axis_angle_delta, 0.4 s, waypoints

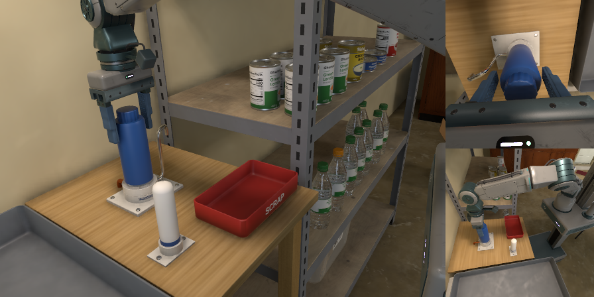R 692 83 154, -1 0 -100, 16 99 0, 72. Base. Camera 207 571 418, 45 -78 -43, -88 -48 -6

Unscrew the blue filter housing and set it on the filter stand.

position: 0.0 0.1 0.0; rotation: 0.42 -0.90 -0.08 0.1; gripper: 3.6
base: 0.0 0.0 0.0
